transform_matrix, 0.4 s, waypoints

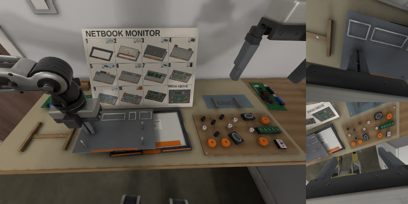R 344 -211 1112, 0 0 -100, 0 -100 0, 110. L 313 225 900, -1 1 -100, 13 -99 -1, 4. Base. Head 4 47. Camera 120 5 1255, 68 4 -73, 7 -100 0
right matrix: 1.000 0.000 0.001 0.344 0.000 -1.000 0.000 -0.211 0.001 0.000 -1.000 1.112; gripper: 0.110
left matrix: 0.991 0.131 -0.006 0.313 0.131 -0.991 0.010 0.225 -0.005 -0.010 -1.000 0.900; gripper: 0.004
base: 0.000 0.000 0.000
head: 0.066 0.821

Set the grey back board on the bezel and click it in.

right matrix: 1.000 0.000 0.001 0.344 0.000 -1.000 0.001 -0.211 0.001 -0.001 -1.000 1.112
left matrix: 0.990 0.143 -0.005 0.322 0.143 -0.990 -0.008 0.149 -0.006 0.008 -1.000 0.901; gripper: 0.000
